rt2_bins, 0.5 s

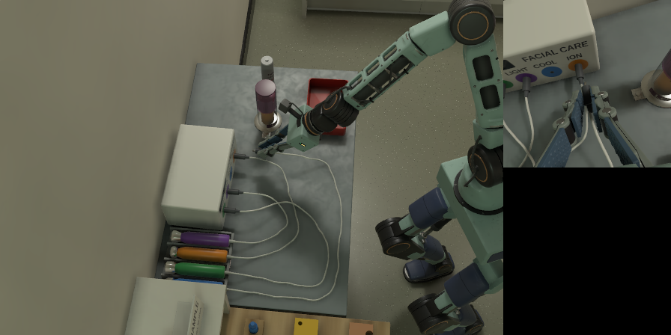R 520 -284 83, 60 -28 -75, -41 -91 1, 13. Camera 736 630 1612, -9 -49 -87, -96 29 -6

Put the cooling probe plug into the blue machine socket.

0 175 156 113 128 128 124 255
